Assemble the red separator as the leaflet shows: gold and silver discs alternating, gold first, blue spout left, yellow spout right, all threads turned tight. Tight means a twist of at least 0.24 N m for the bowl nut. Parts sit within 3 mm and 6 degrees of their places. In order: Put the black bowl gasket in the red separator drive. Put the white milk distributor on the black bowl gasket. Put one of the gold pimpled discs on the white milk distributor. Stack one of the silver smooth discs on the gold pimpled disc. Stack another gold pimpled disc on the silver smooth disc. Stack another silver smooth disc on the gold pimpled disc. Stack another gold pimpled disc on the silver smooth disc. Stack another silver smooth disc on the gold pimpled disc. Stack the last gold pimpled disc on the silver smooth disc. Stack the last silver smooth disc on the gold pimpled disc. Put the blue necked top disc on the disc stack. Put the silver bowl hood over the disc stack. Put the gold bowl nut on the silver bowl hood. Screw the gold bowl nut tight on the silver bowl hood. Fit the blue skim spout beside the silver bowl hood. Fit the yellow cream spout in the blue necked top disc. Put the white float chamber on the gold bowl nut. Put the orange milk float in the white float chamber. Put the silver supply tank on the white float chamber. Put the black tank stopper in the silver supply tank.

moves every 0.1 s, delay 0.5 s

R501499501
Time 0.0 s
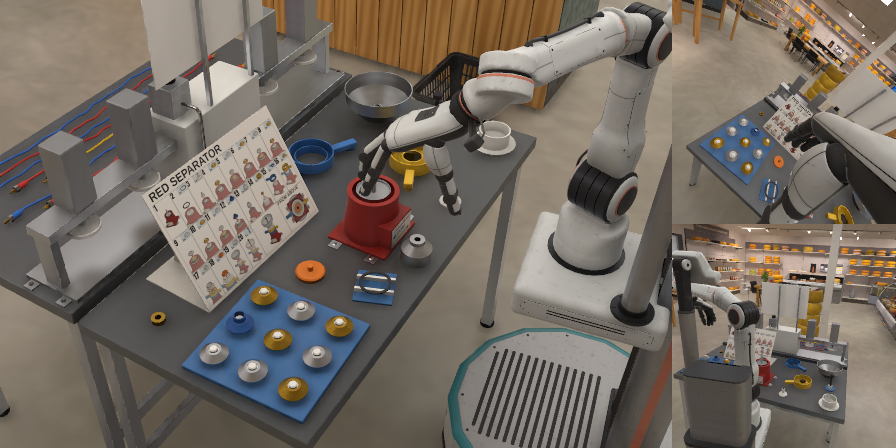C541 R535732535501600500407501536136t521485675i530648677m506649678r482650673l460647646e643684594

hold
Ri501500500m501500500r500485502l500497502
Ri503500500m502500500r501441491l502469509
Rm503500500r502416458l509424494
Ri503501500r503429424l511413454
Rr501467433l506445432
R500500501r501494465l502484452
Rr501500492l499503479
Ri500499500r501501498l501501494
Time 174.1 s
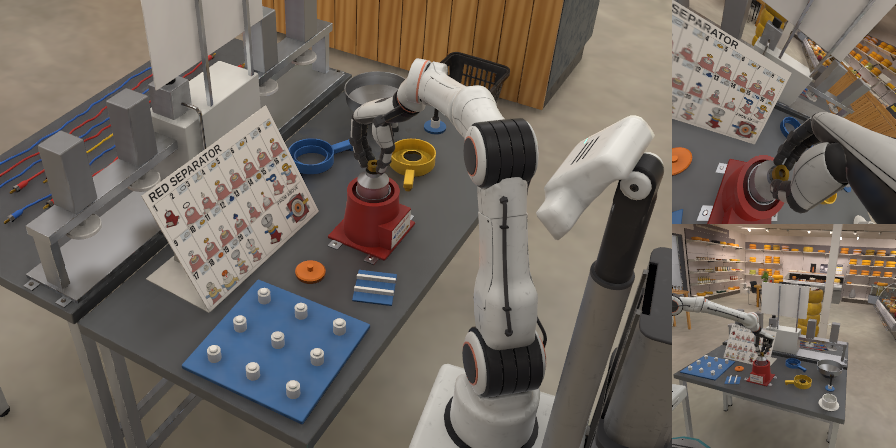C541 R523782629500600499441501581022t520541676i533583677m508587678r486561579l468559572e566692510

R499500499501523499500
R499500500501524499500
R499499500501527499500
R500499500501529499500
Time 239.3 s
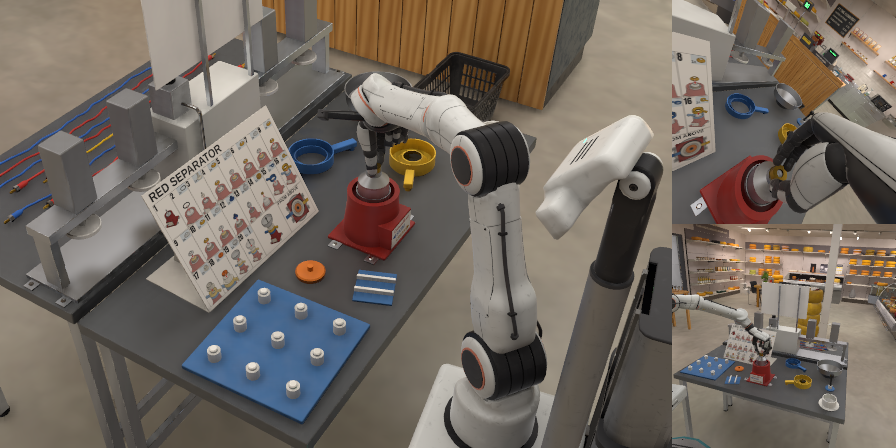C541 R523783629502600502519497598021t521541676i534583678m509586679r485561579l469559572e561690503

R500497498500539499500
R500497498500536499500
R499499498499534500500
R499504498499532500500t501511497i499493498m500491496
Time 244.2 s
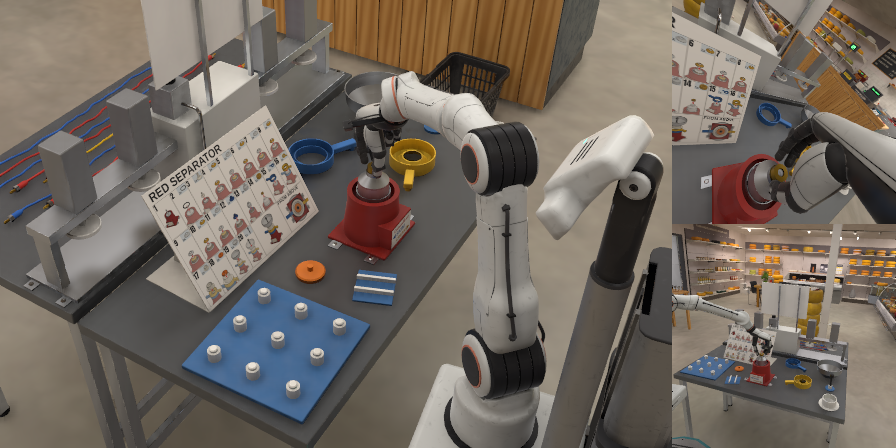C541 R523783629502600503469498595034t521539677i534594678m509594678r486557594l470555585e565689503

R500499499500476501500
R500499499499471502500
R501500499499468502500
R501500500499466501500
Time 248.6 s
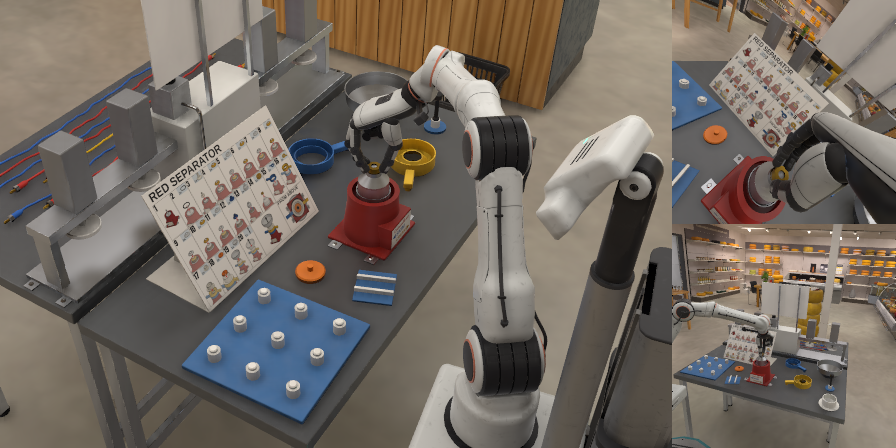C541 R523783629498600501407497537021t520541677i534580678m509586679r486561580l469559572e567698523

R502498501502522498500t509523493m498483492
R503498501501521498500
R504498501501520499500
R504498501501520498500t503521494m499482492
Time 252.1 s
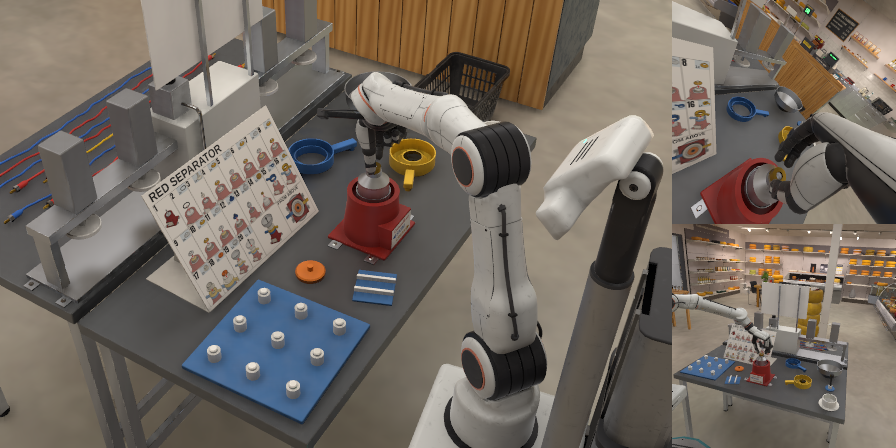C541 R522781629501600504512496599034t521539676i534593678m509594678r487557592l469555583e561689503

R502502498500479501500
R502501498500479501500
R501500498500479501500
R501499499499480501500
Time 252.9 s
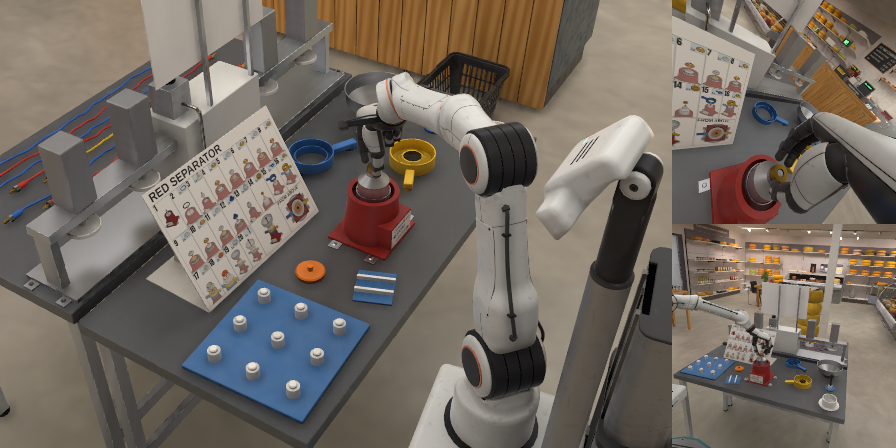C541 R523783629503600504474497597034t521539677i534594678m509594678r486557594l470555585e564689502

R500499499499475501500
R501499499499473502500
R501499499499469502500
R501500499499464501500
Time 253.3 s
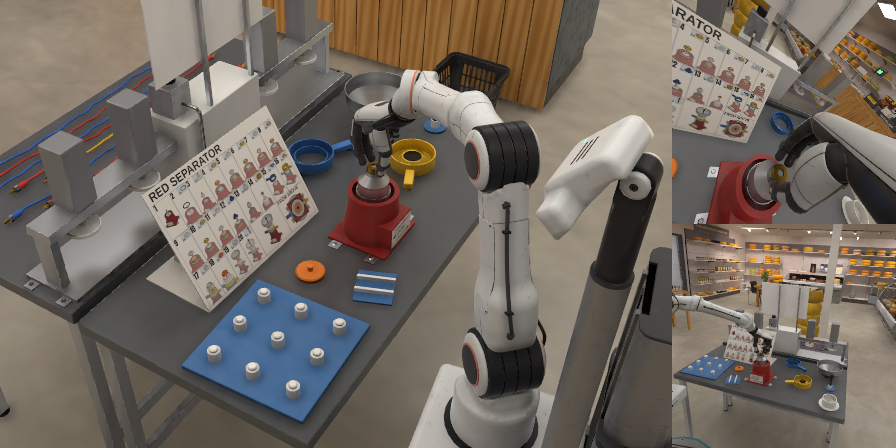C541 R523783629502600505446497584034t521539677i534594678m509594678r486557594l470555585e566690505

R501500499498462501500
R501500499497462501500
R501500499497462501500
R500500499498464500500
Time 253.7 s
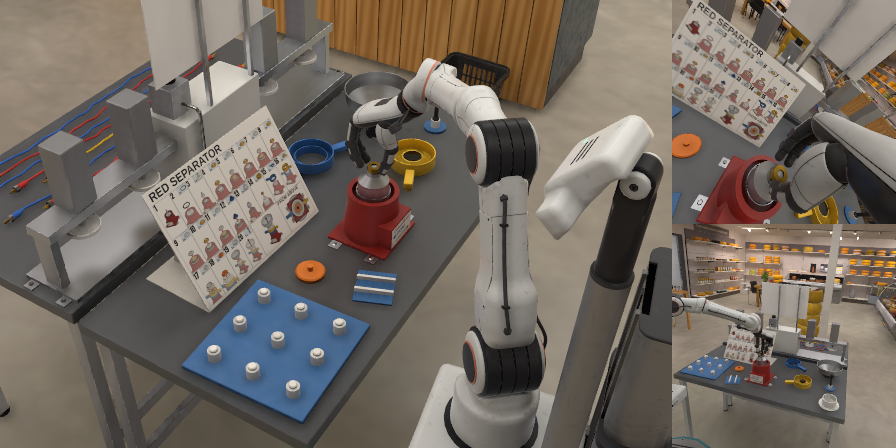C541 R523783629500600505419497559034t521539677i534594678m509594678r486557594l470555585e567693513

R500500498498466500500
R500500498497472500500
R500500499497485500500
hold
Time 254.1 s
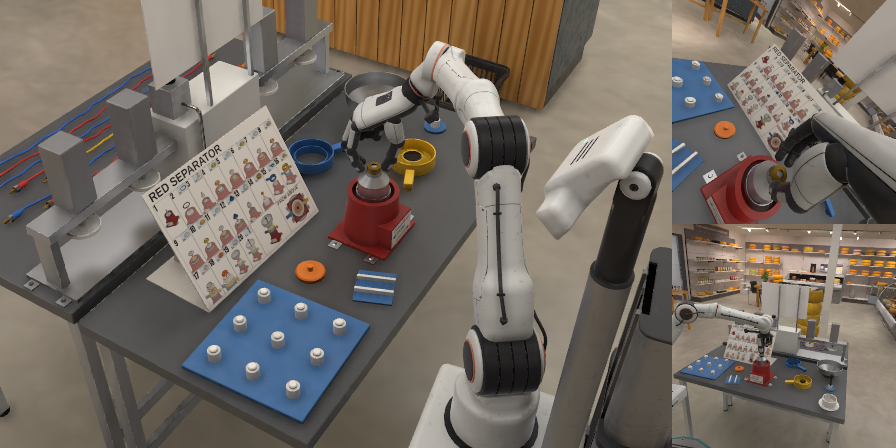C541 R523782629497600504400497505034t521539677i534594678m509594678r486557594l470555585e567702529

hold
Rt501501500
Ri500496500m500497500
Rt500501500i500495500m500495500
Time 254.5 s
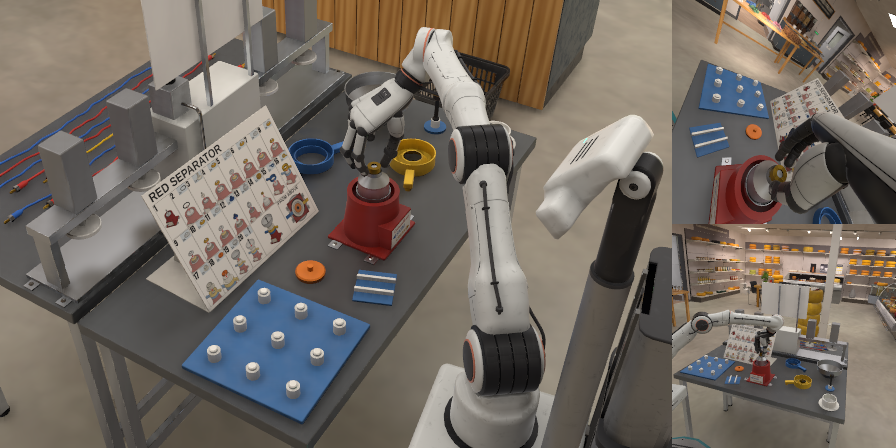C541 R523782629495600503410497456034t521539677i534594678m509594678r486557594l470555585e564718544

Ri500495500
Ri500495500m500495500
Ri500495500m500495500
Ri500495500m500495500
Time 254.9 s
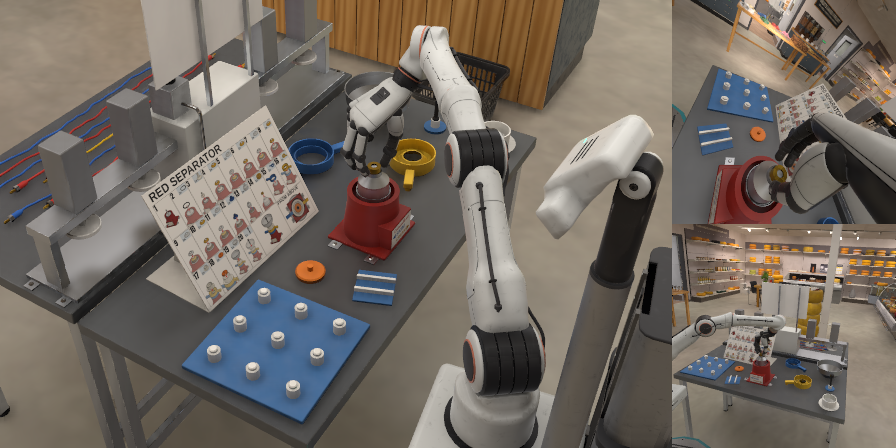C541 R523783629495600501412496453035t521538677i534594678m509594678r486557594l470555585e564721547

Ri500494500m500495500
Ri500494500m500501500
Rt500505499i500499499m500499499
Rt501514497i499496498m500495498r500500498l501501498
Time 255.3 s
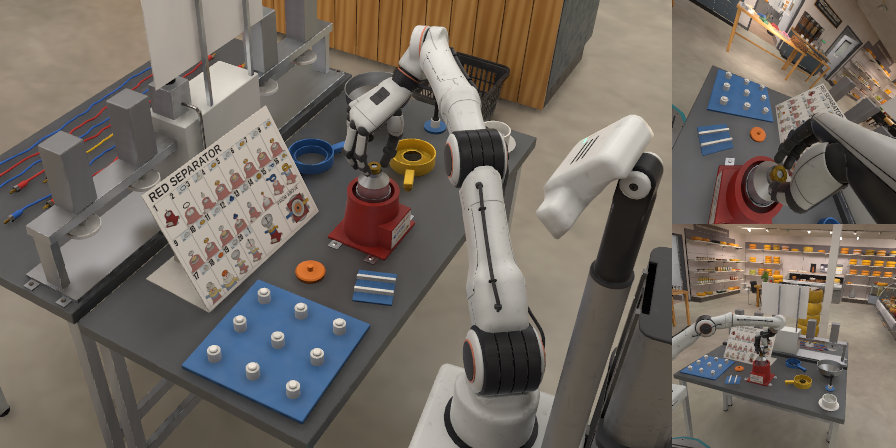C541 R523783629495600500412496453029t521538677i534588678m509589678r486557594l470555585e564721547

Rt502518496i498494497m500492497r500500496l501501496
Rr500500496
Rt501517496i498493498m499491497r500500496l501501496
Rr500500496l501501496
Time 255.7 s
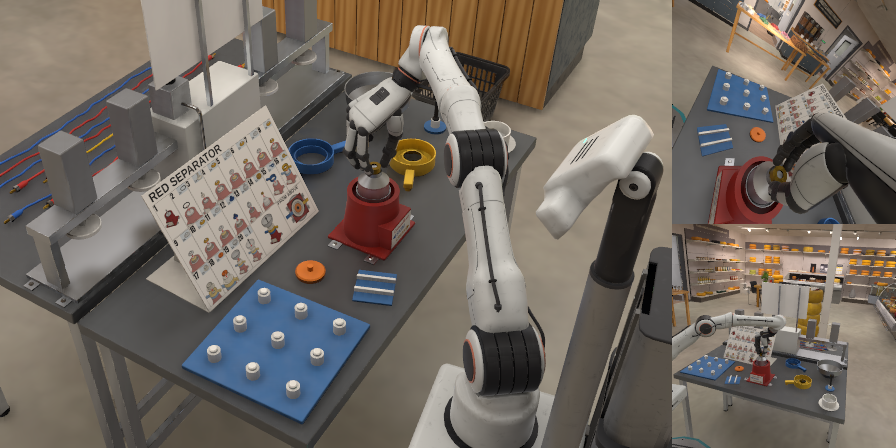C541 R523783629495600500412496453025t521537677i534583679m509585678r486557594l470555585e564721547

Rr500501496
Rr500501496l500501497
Rr500501496l500501497
R500499499500504500500
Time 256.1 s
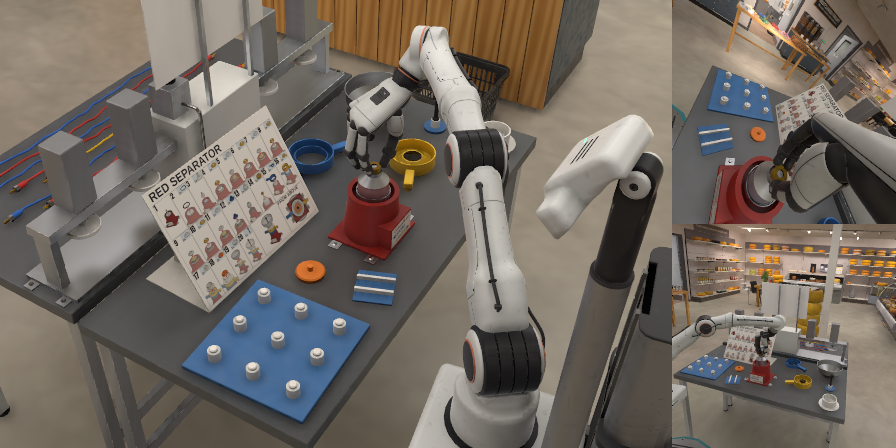C541 R523783629495600500412496453023t521540677i534583678m509586678r486557590l470556581e564721547

R500499499501516499500r500501496l500501497
R500499499501528499500
R500499499501533500500t503518495i499492497m500491496r499501497l500501498
R500499499502536501500t506521494i499491496m500490495r499502498
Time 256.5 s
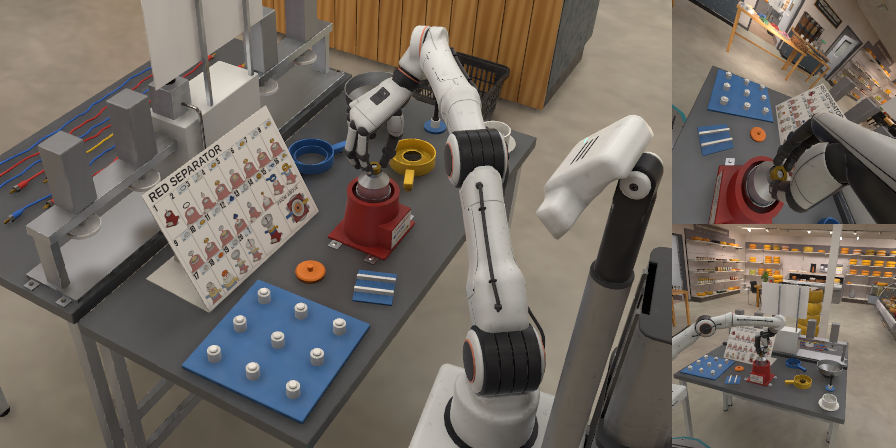C541 R523783629495600500412496453023t521540677i533583678m508585678r486558586l470557577e564721547

R500499499502539500500t508523494m500489495
R500498499503540500500i498492497m499488495r500502499
R500498499503539500500t512523494m499487494
R500497500503535500500
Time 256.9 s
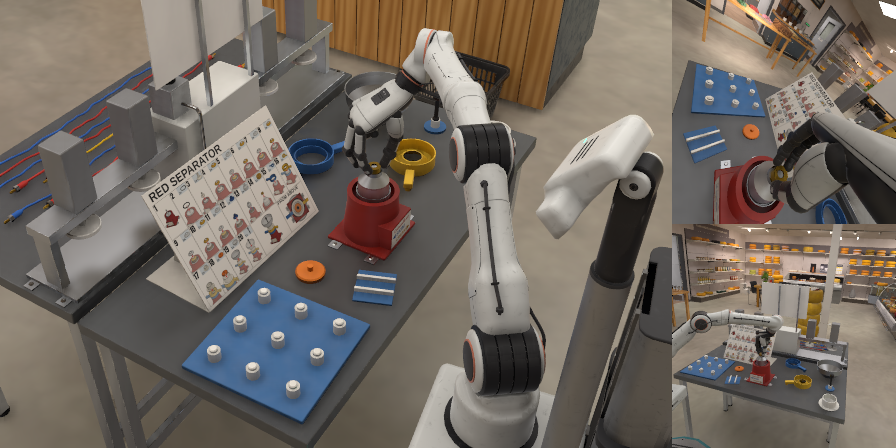C541 R523783629497600501403497474022t518540677i533583678m508585678r486559581l469559573e565713540

R500497499502522500500
hold
R501498500502502499500
Rt503521494m499485493
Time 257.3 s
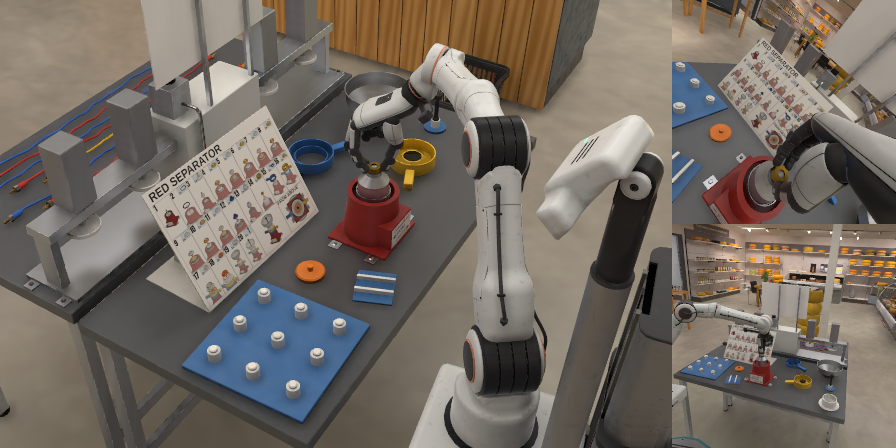C541 R523783629498600501405497530021t518541676i534581677m509586678r486560579l469559573e567698523

hold
R500499499500500500500
hold
hold
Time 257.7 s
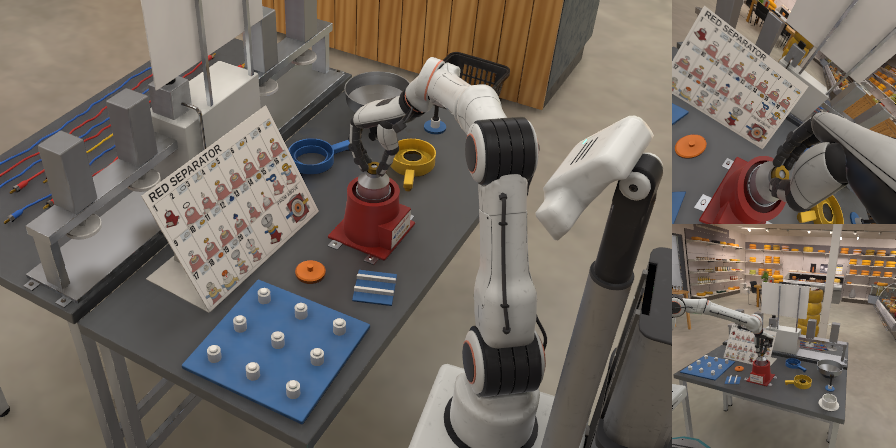C541 R523783629498600503420497560020t522542676i534580677m509587678r486561579l469559572e567693513

hold
R500499499500500500500
hold
Rt502521494i499495498m499484493
hold
Rt502520494m499485493
Rt501510497i499498499m500493497
Rt501500500i500501500m501500500
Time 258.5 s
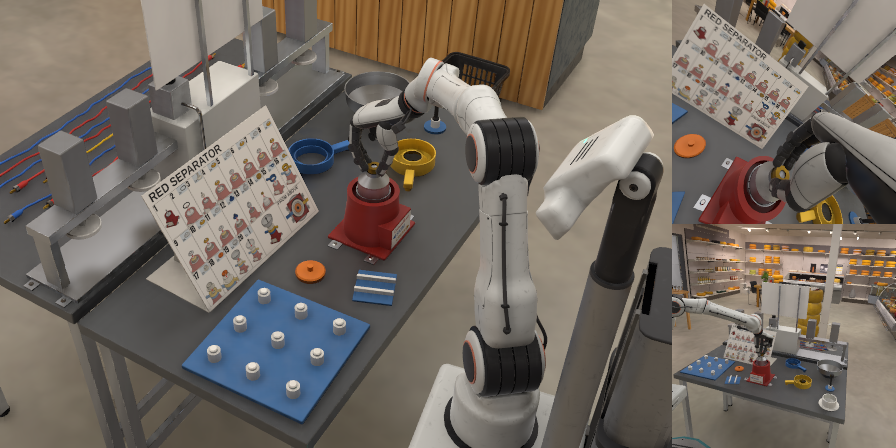C541 R523783628499600503420497560020t522542676i533580677m509587678r486561579l469559572e567693513

Rt500499500m500501500
Rt500499500i500502500m500501500
Rt500498500i500502500m499502500
Rt500497500i500503500m500503500
Rt500495500i500511501m500507499r500499502l500500503
Rt500497500m500505499r501497509l500497507
Rt500501500i500508501r500498506l500498505
Ri500503500r500499504l501497507
R501499499501491500500r500498505l501499505
R502499499501476500500i500501500r500497505l501498504
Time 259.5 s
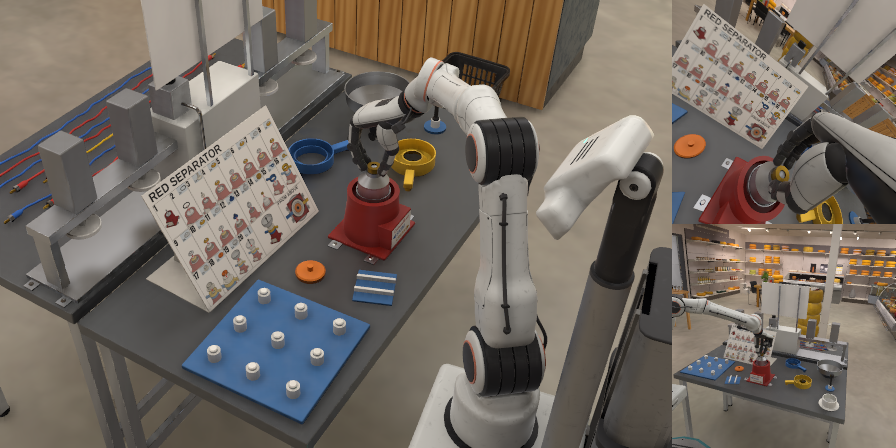C541 R523783628499600503420497560027t522539676i534583677m509590679r486561579l469559572e567693513

R503499501500467500500m500499500r500498504l501500503
R503499501499463500500t499500500r499500503
R501499500498461501500
R501500499498461501500r500501502
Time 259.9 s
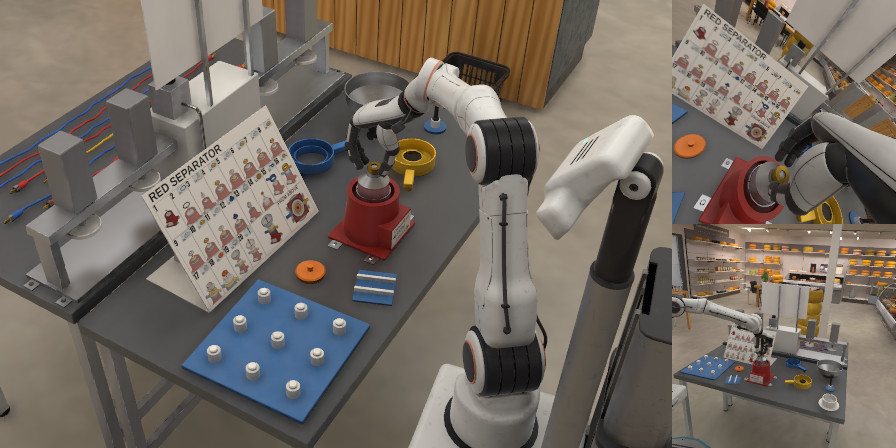C541 R523783628499600503420497560036t522537677i534593678m509595678r486558586l469557579e567693513

R501500500498464500500r500501501
R500500499498466500500
R500500499498473500500
R500500499498486500500
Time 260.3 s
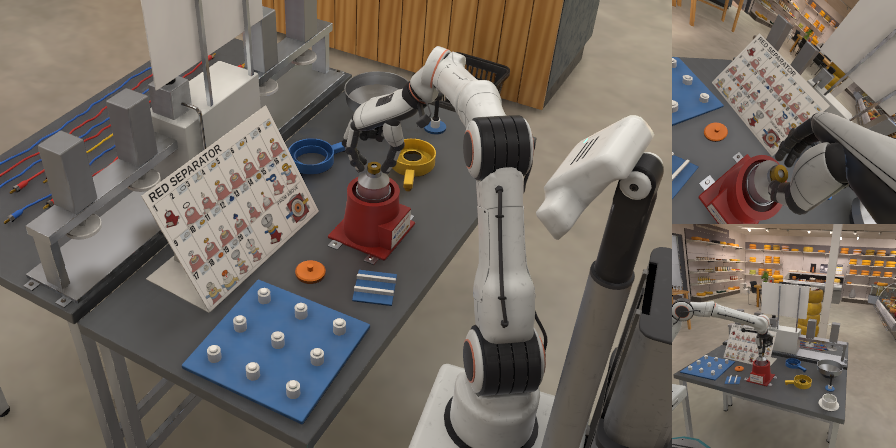C541 R523783629498600504402497520035t522538677i534594678m509595678r486556592l470555584e568699525

R499499499498496499500
hold
Rt500501500
hold
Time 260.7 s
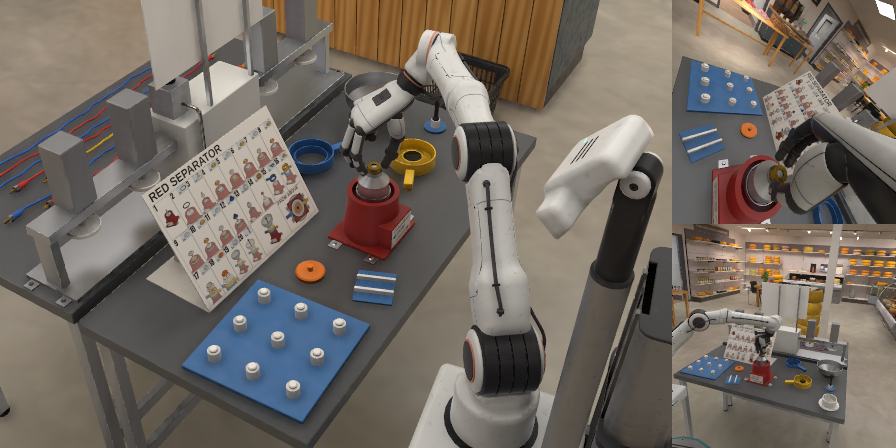C541 R523783629495600503407497464035t521538677i534594678m509594678r486557594l470556584e565714542

hold
Rt500501500i500496500m500496500
hold
Rt500501500i500496500m500495500
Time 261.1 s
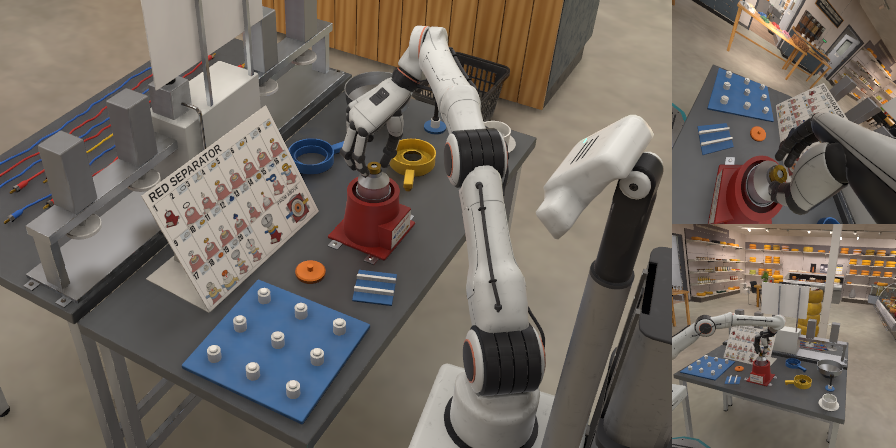C541 R523783629496600501412497453035t521537677i534594678m509594678r486557594l470556584e564721547

Rt500501500i500496500m500495500
Ri500496500m500495500
Ri500496500m500495500
Ri500496500m500495500
Ri500496500m500501500
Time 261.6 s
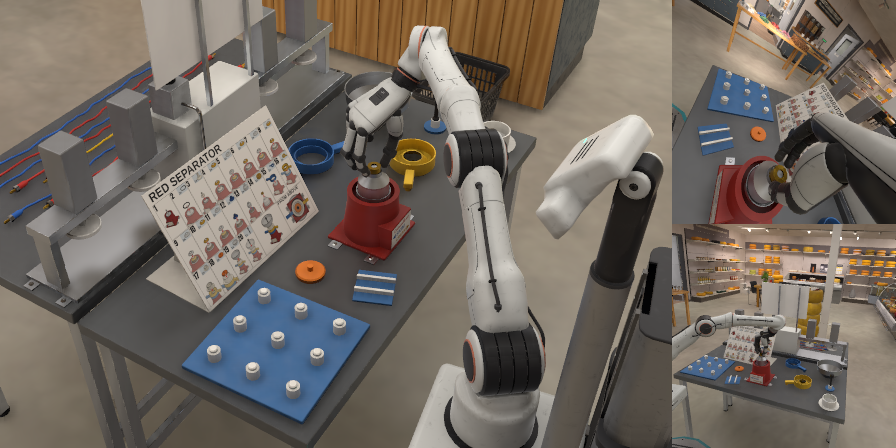C541 R523783629496600501412497453032t521538677i534591678m509591678r486557594l470556584e564721547

Ri500496500
Ri500495500m500501499
Rt501513497i499496498m500494498r500500499l500500499
Rt502525493i498491496m500488495r500500496l500500496
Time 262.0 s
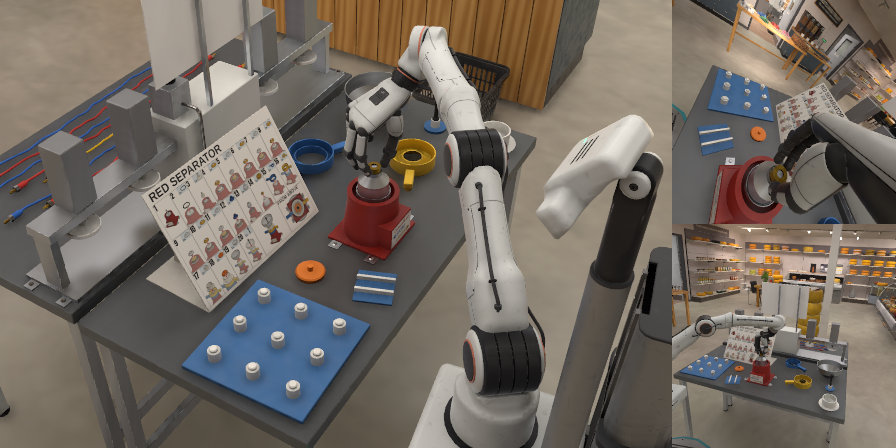C541 R523783629496600500412497453028t521537677i534587678m509586678r486557594l470556584e564721547

Rt502525493i498491496l501500496
Rt502527492i498489496m499487495r500500496l501501496
Rt502527492r500500496l501501496
Ri497488496r500501496
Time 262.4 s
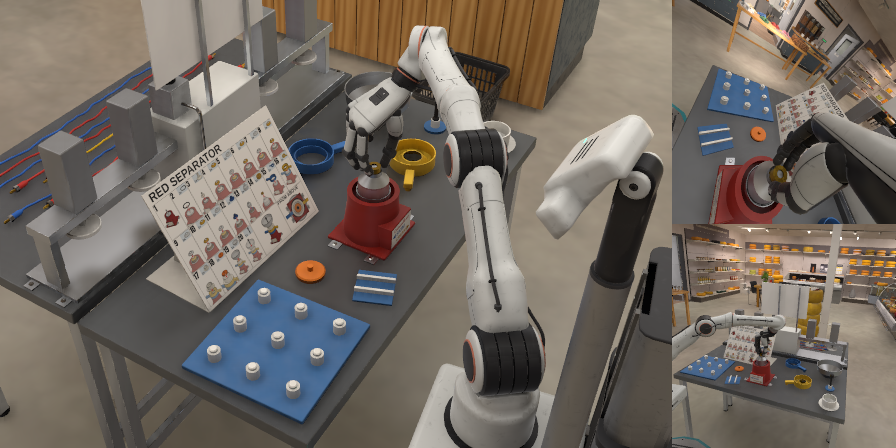C541 R523783629496600500412497453026t521537677i534583679m509587678r486557594l470556584e564721547

Rt502531490i497487495m499485493r500501496l501501497
R500499499500502500500t503536487i497484494m499482492r500501496l500501497
R500499499500507500500t503537487i497484494r500501496l500501497
R500499499501512500500r499501496l500501497
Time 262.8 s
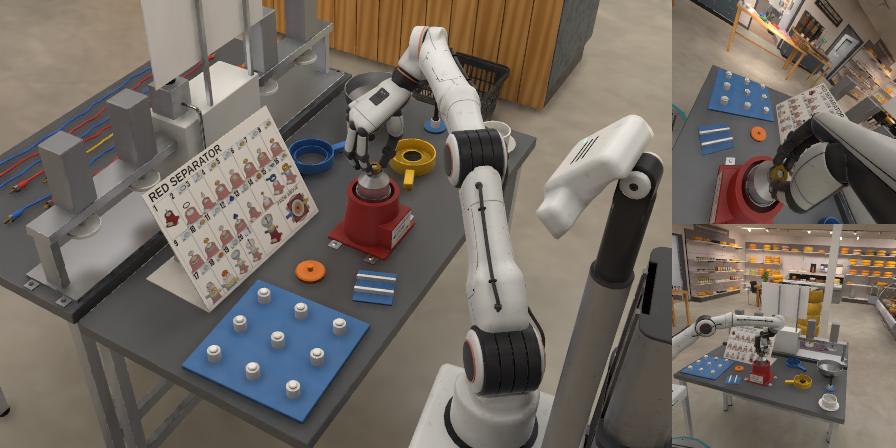C541 R523783629496600500412497453022t522540676i534582677m509585678r486557589l470556580e564721547

R500499499501514500500r499501497l500501497
R500498499501514500500
R500498500501514500500t507536487i496486494m500481491r500502499l500501499
R500498500501515500500
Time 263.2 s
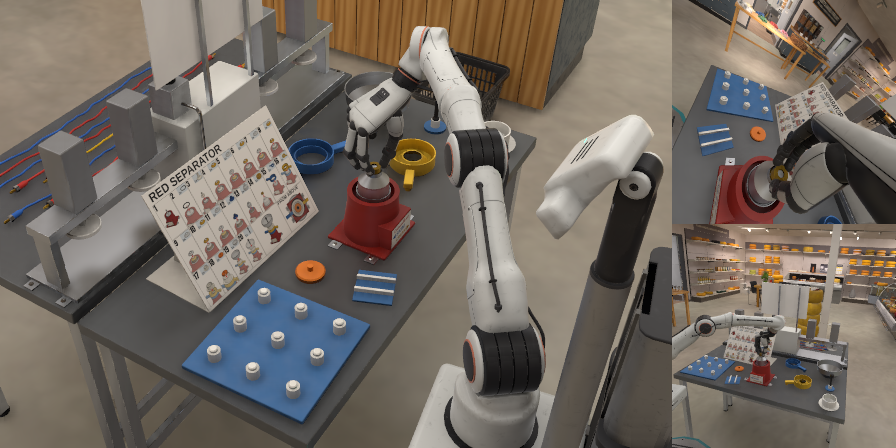C541 R523783629496600500411496455021t521541676i534581677m508585678r486557584l470558576e564720546

R500498500501515500500
R500498500502513500500t511536487r499502499
R501498500502509500500
R501498500501506500500t514536488m498479490
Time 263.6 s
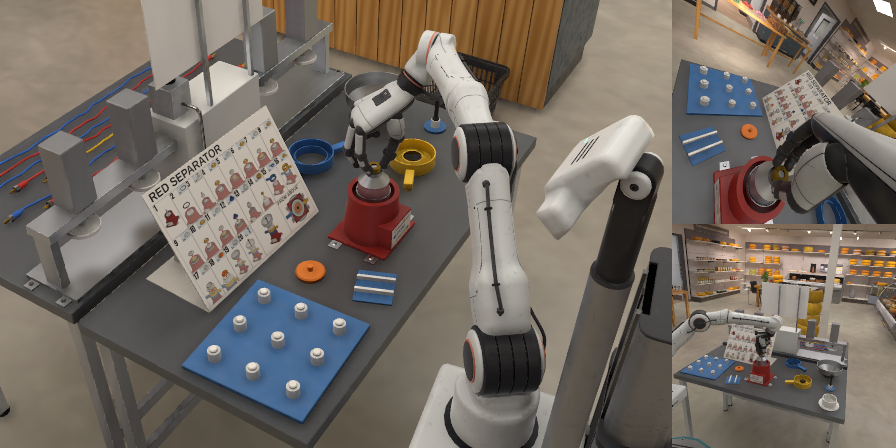C541 R523783629496600501403497474020t517541676i534580677m508586678r486558580l469559573e566713541

R501498500501506500500
R500498500501506500500
R500498500501505499500t515536488
R501498500501505499500
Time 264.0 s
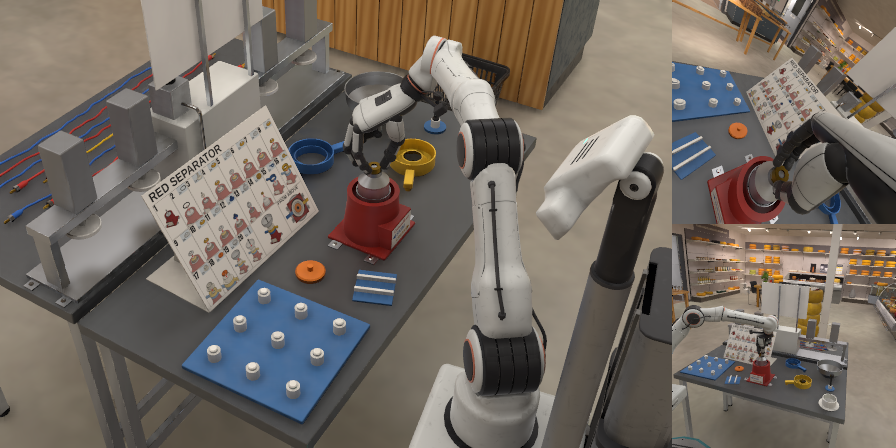C541 R523783629496600502400496494020t515541676i533580677m510586678r486561580l469560572e567707534

R500499499500499500500
Rt516536487m498479489
hold
hold
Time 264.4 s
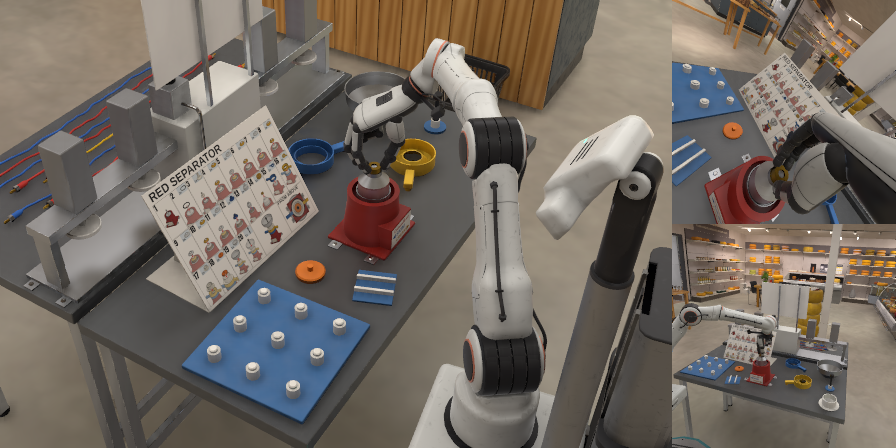C541 R523783629496600502400496502020t515542676i533581677m510586678r485561579l469560572e567704531

hold
R501498499500507500500
R501497499500512500500t515537487m498479489
R501497499501509500500
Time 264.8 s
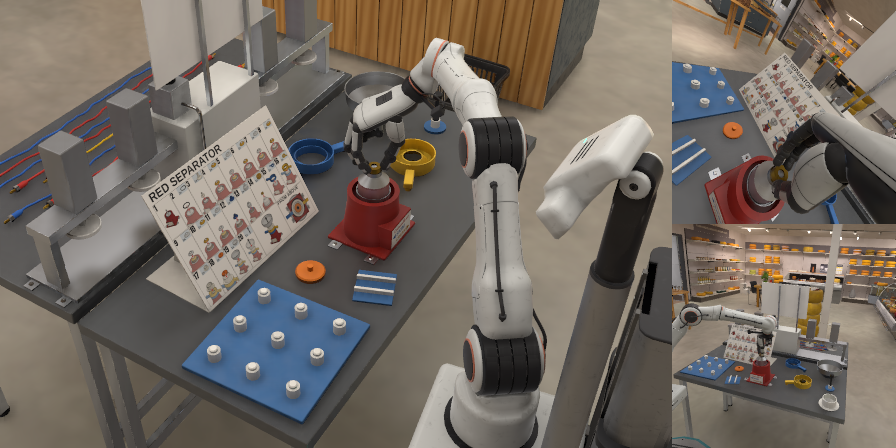C541 R523783629496600502400496501021t517542676i534581677m510586678r485561579l469560572e567704532

Rt506534488m498478489
R503497502501501500500t493524491m498478489
Rt489515494i498487496m498483493
Rt489514495m499485495
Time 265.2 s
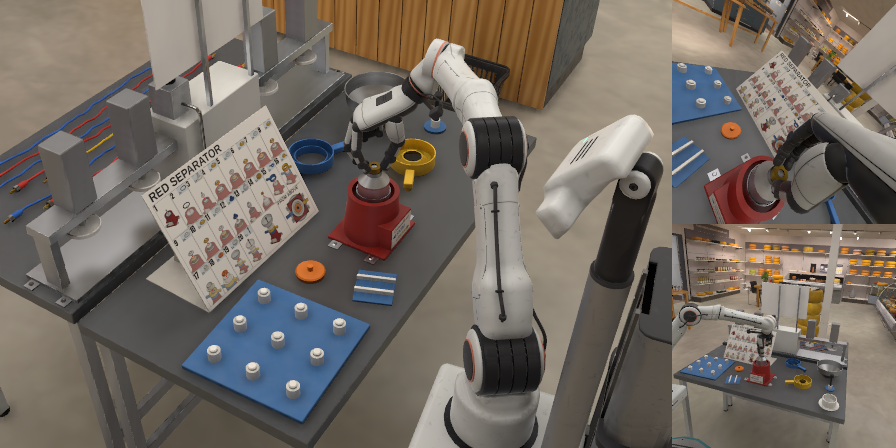C541 R523783629496600502400496507021t519541676i534581677m510586678r485561579l469560572e567704531

R501499499500500500500t488511496i499490497m499488496
Rt488508498i499490497m500488496r500500501l501499501
Rt488505499i499492498m499491497r500499502l501499502
Rt487500501i499494499m500494499r500499503l501498503
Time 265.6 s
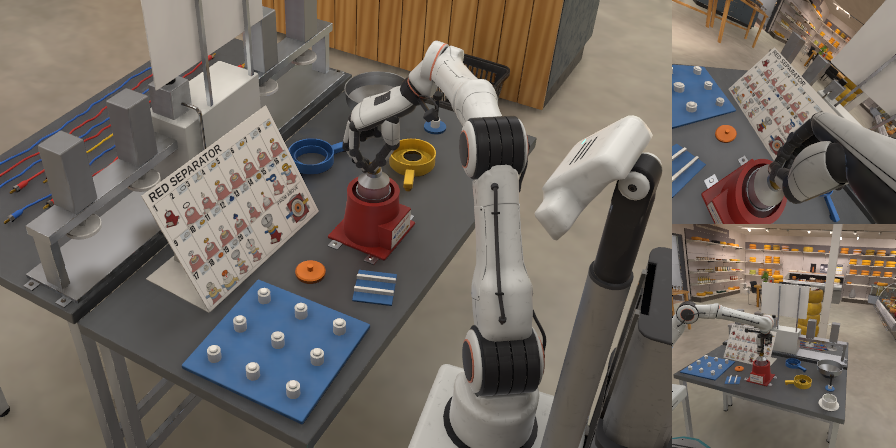C541 R522782628496600502401496512000t537562670i532577675m509580675r485561579l469560572e567702528

Rt487496502i500497499m500497500r500499504l501499503
Rt490491503i500499500m500499501
Rt490490503i501501500m500501501r500499503l501499502
Rt489485503i501508500m500508501r500498504l501498504
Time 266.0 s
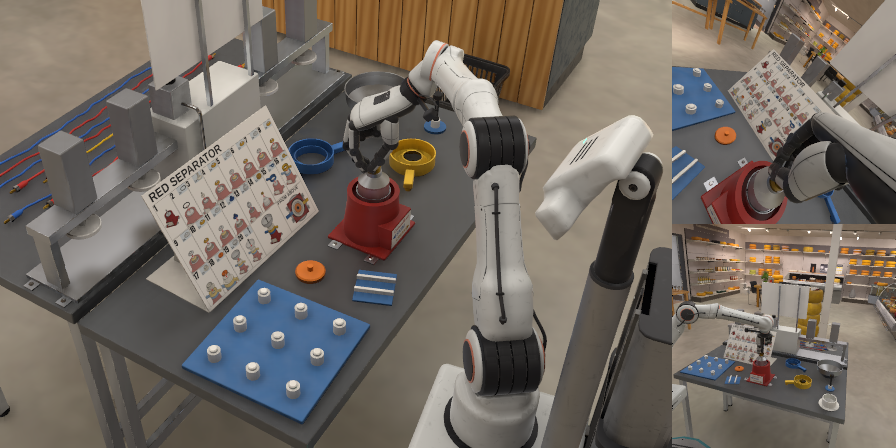C541 R521782628495600501401495512000t536561672i533576677m509577676r485561580l469559573e567702528

Rt488479504i502517502m500515501r500498507l500499504
Rt488478504i501516501m500515500r500499507l500499503
Rt486477504i500510500m500510500r500500506l500500502
Rt485483502i499503499r500500503l501500502
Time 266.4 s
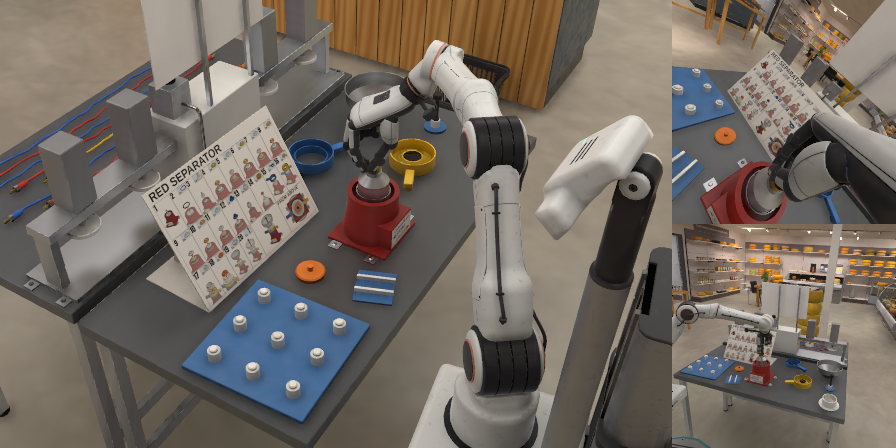C541 R521781628495600501401495512000t536560673i533577678m509577677r486559584l469558576e567701528

Rt489491500l501500502
Rt498500500l501500502
Rt503505500l500500502
Rt505506500
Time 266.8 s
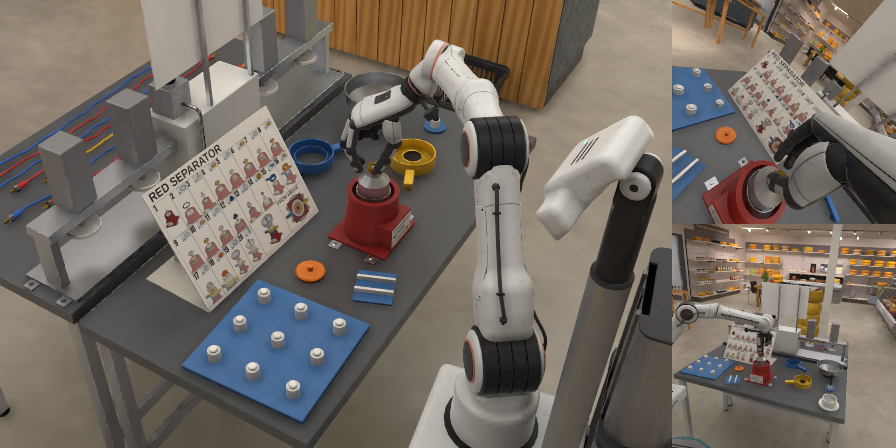C541 R522781628496600502401495512028t528543676i535593679m509592677r486557592l469556581e567701528

R502499500501490500500l500499501
R505499501501475500500t502503500
R505500502500467500500t501503500
R503501501499466500500t500501500
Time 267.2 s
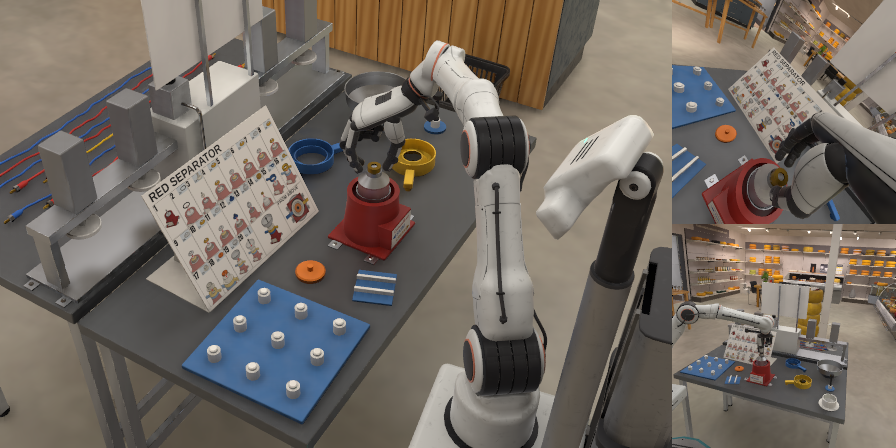C541 R522782628496600501401496512040t517533677i534595678m509594678r486557594l470556583e567702528

R500501499498470499500
R499500498498483499500
hold
R500499498499499500500
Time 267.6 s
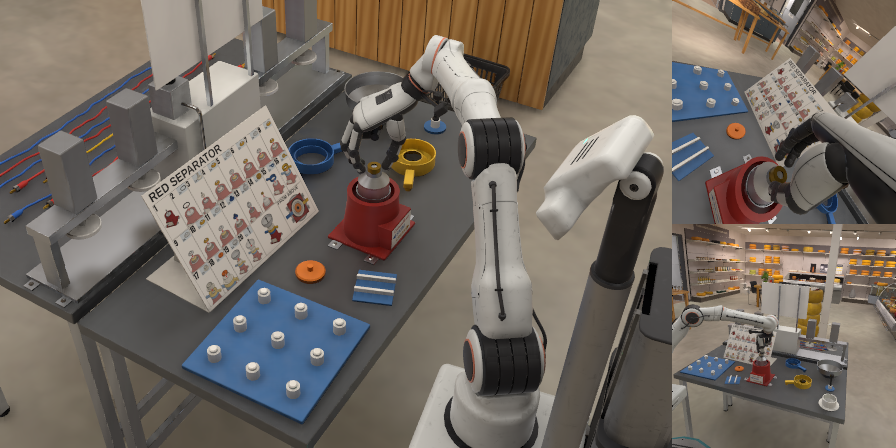C541 R523782629495600503401496487035t521538677i534595678m509594678r486557594l469555584e567706533

hold
hold
hold
hold
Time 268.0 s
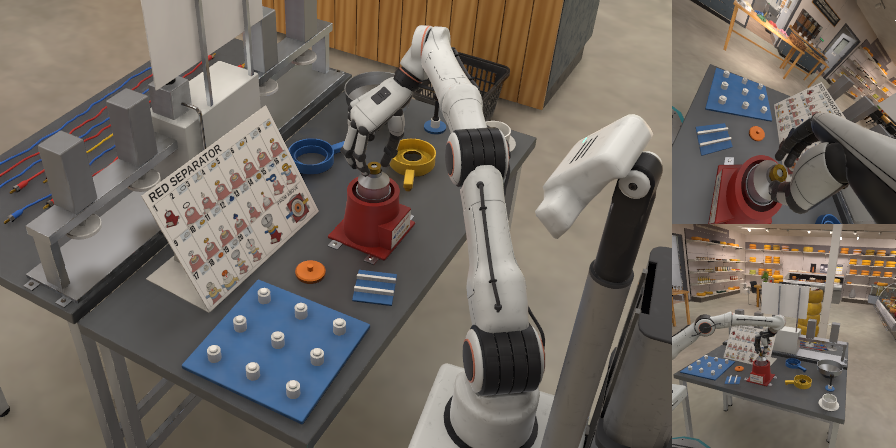C541 R523782629495600501411496454035t521538677i534595678m509594678r486557594l469555584e564720546

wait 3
Rt500504500i500496500m500497500
Rt500505500i500494500m500496500
Rt500505500i500494500m500496500
Rt500500499i500494500m500496501
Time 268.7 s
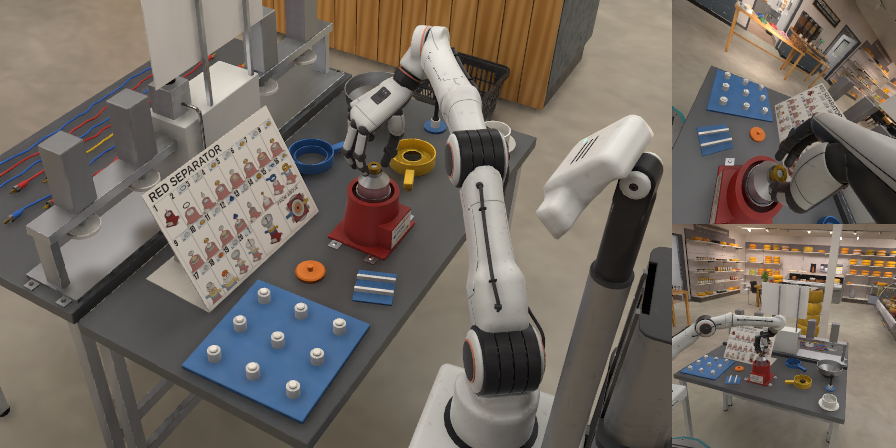C541 R523782629495600500411496454035t521538677i534595678m509594678r486557594l469555584e564721547

Ri500494500m500496501
Ri500494500m500495500
Ri500494499m500497499
R500499499t501509499m500496498r500500499
Rt502524494i498491496m500490495r500500496l501501497
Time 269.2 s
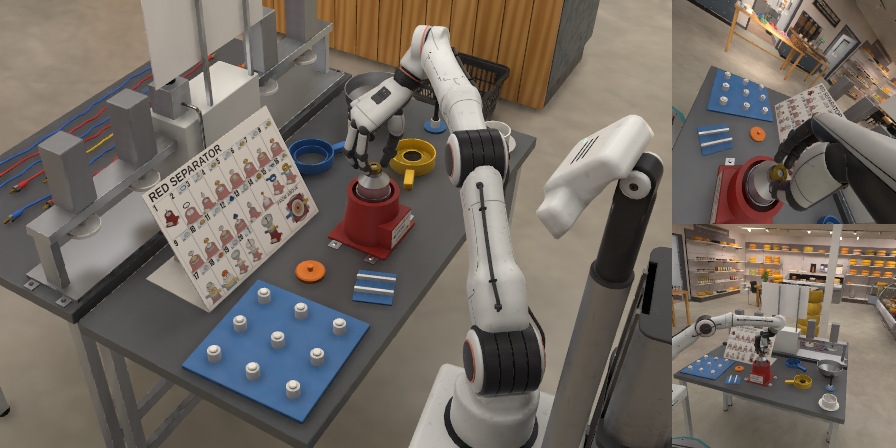C541 R524782629495600500411496454027t521541677i534589678m509590678r486557594l469555584e564721547

Rt504536488i496485494m499484493l501501496
Rt504537486i496484493m499483492r500500496l502501496
Rt503537487i497482494m499482492r500500496l501501496
Ri497482493r500500496
Rm499481492r500501496l500501497
